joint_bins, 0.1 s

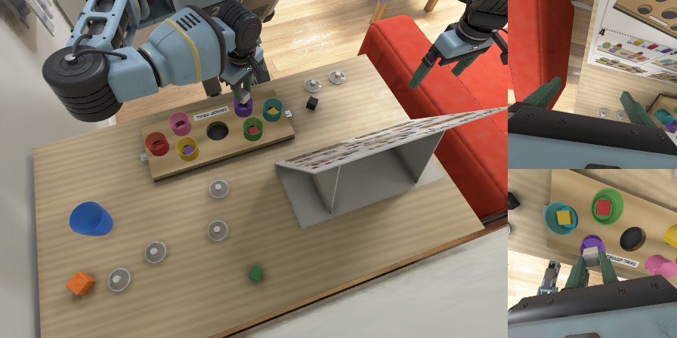R joints 127 35 -97 139 -88 84 -99, 319 -117 108, -1 -1 -100, 36 -93 0, 26. L joints 122 45 -78 89 -89 103 -144, 561 277 193, 0 -1 -100, -15 -99 1, 110. Torso joints 365. Base. Camera 784 -329 732, -37 19 -91, 48 88 -1

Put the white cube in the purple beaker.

127 128 127 128 127 128 128 0 128 128 128 128 128 128 128 255 128 128 128 128
